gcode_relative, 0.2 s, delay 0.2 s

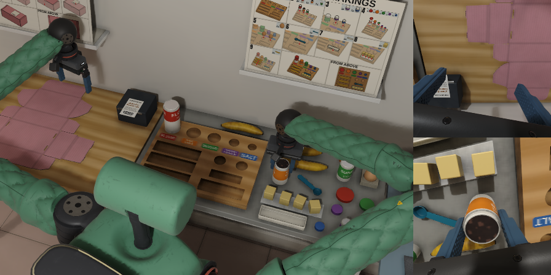R 652 -105 76, 0 0 -100, -26 97 0, 51. L 481 617 243, 0 0 -100, 0 100 0, 110. Camera -393 -442 1359, 58 35 -73, 52 -85 1

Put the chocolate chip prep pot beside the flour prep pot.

T1 G91 G1 X0.4 Y36.3 Z19.5 A0.1 B-0.4 C4.9 S41.2
T2 G91 G1 X-0.5 Y0.5 Z0.0
